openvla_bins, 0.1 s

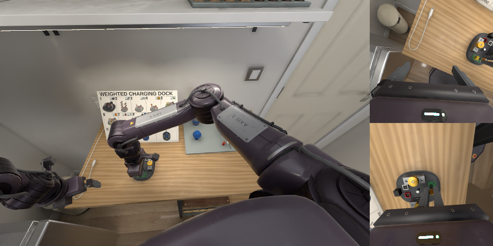R -202 228 638, 0 67 74, 5 74 -67, 10. L -388 255 500, -10 48 87, 92 -30 27, 110. Base. Camera 680, 0 -67 -75

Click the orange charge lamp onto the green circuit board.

128 128 128 128 128 128 0 128 128 128 128 128 128 255 128 128 128
